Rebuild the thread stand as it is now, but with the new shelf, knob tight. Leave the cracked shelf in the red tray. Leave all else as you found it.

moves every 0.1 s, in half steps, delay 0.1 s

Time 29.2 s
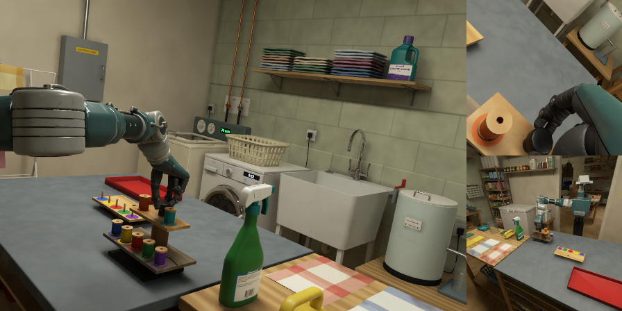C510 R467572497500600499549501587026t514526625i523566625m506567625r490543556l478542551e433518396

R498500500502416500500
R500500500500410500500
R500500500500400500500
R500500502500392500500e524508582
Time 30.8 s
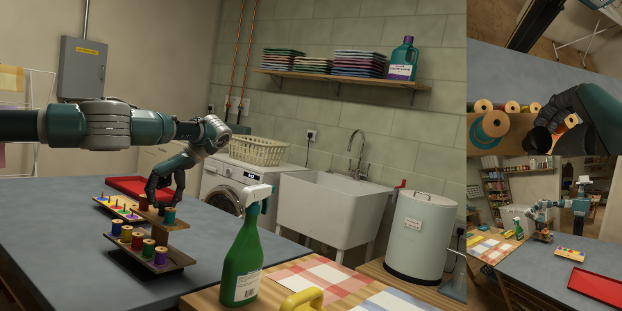C510 R467572497499600500402500482026t516527625i524567625m506567625r490543556l478542551e439522444

R496488500500590500500t500499500e508494422
R496488498500612500500t500499500i500501500m500502500e505490394
R496492498500618500500t500498500i500502500m500503500
R496496498500618500500t500495500i500504500m500505500
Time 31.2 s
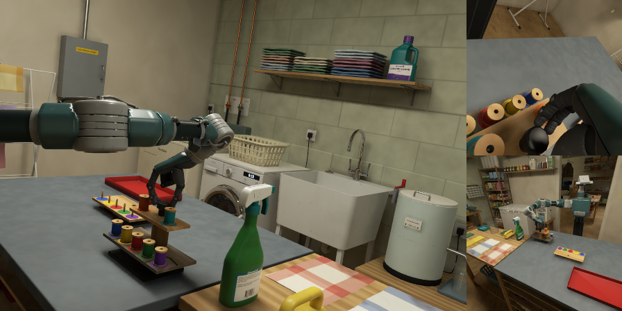C510 R467570498500600500405500532029t516525625i525569625m506569625r490543556l478542551e440521431

R496498500500618500500t500495500r500499502l500499501e483502384
R496498500500616500500t500497500i499502500r500498506l501498505
R494498500502612500500i499501500r500499504l500498504e474492408
R494498500502604500500r500498506l501498506
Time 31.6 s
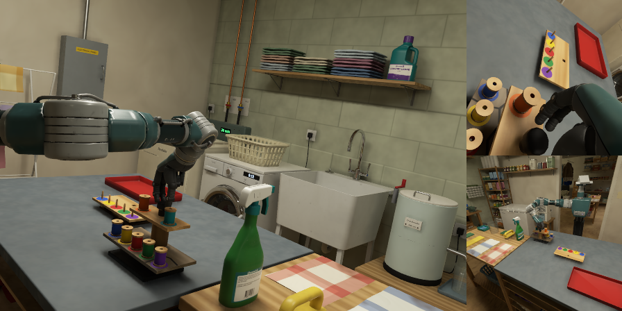C510 R467570497500600499458501591038t516520625i524573625m506573625r490542558l478541552e438520408

R496498502502594500500r500499505
R496500502500588500500r500499505l501500504
R496500502500586500500t499500500r500500502l500500502e490482484
R496498502500586500500r500500501e496490494
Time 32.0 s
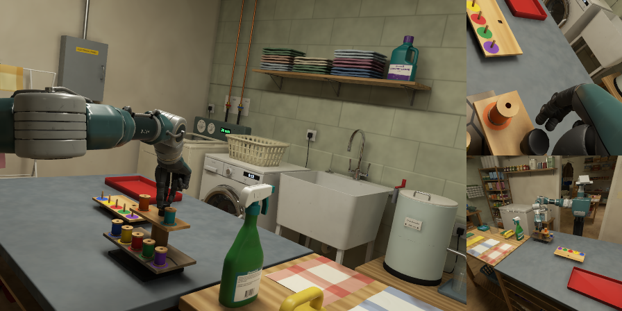C510 R467570497499600500524500597039t516520625i524573625m506574625r490540565l479539559e434518397

R496498500500590498500e506508510
R498498500500596500500e514514528
R500498500500602500500
R500498502498608500500
